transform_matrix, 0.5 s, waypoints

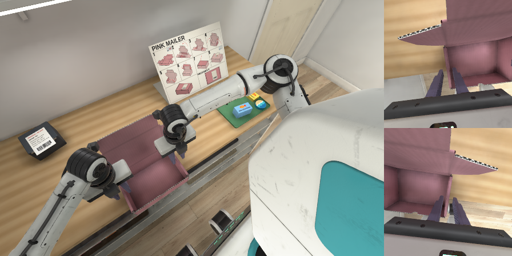R 425 -64 100, 0 0 -100, -11 -99 0, 30. L 447 161 101, 0 0 -100, -10 -100 0, 30. Base. Camera 189 92 744, 40 -38 -84, -65 -76 3
right matrix: 0.994 -0.105 0.000 0.425 -0.105 -0.994 -0.002 -0.064 0.000 0.002 -1.000 0.100; gripper: 0.030
left matrix: 0.995 -0.099 0.001 0.447 -0.099 -0.995 -0.003 0.161 0.001 0.003 -1.000 0.101; gripper: 0.030
base: 0.000 0.000 0.000

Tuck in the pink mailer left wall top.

right matrix: 0.994 -0.105 0.000 0.425 -0.105 -0.994 -0.002 -0.064 0.000 0.002 -1.000 0.072
left matrix: 0.995 -0.098 0.001 0.446 -0.098 -0.995 -0.004 0.152 0.001 0.004 -1.000 0.097; gripper: 0.000
